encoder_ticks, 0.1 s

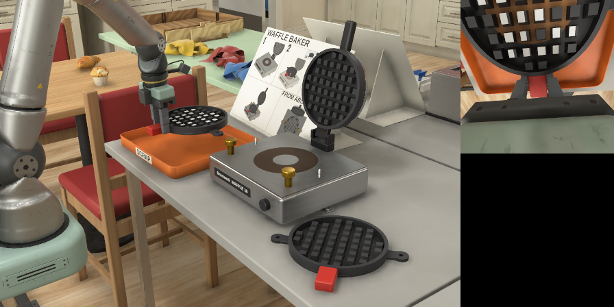R joints -7 16 17 116 -8 47 26, 448 161 83, 4 0 -100, 4 -100 0, 32. Torso joints 368. Camera -157 -1135 607, 49 78 -40, 83 -55 -4
1972,2226,2246,3372,1961,2581,2349,32,368

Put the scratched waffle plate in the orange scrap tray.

1965,2236,2241,3388,1948,2543,2362,0,368
